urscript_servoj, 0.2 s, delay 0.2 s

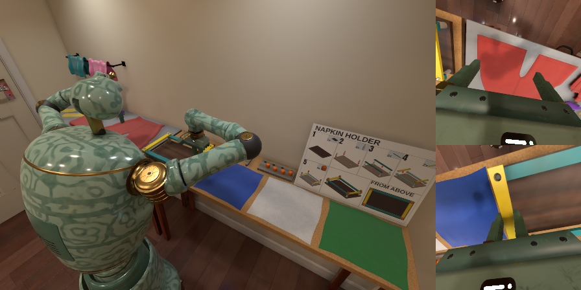R joints 123 46 -97 123 135 -106 114, 450 -174 99, 0 0 -100, 7 100 0, 21. L joints 125 74 -81 118 164 -143 104, 432 355 190, 0 0 -100, 0 100 0, 110. Torso joints 174. Base. Camera -167 -610 687, 73 39 -57, 47 -88 0
servoj([2.1521, 0.8064, -1.6995, 2.1498, 2.3627, -1.8522, 1.9853]) # right
rq_move(207) # right
servoj([2.1788, 1.2885, -1.4172, 2.0548, 2.8564, -2.4953, 1.8105]) # left
rq_move(0) # left
set_torso([0.174])
set_base([0.000, 0.000, 0.0000])

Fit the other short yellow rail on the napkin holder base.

servoj([2.1200, 0.8093, -1.7058, 2.1576, 2.3170, -1.8323, 1.9812]) # right
rq_move(254) # right
